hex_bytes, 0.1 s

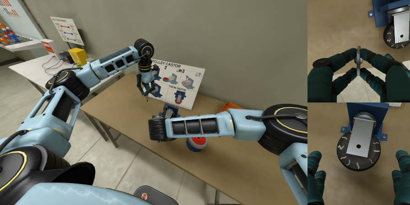R 57 479 316, 19 77 61, 96 0 -29, 112, tips 19 -66 131, 19 66 131, -19 66 131, -19 -66 131. L -41 365 442, 0 100 0, 73 0 -68, 0, tips 18 7 130, 19 -8 131, -19 -8 130, -19 7 130. Base. Camera 1435, 0 71 70, 100 0 0

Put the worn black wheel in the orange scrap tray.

8037FF828800800800000800800800800800800800800800800800800800800800800800800FFF800800800800800800800800800800800800800800800
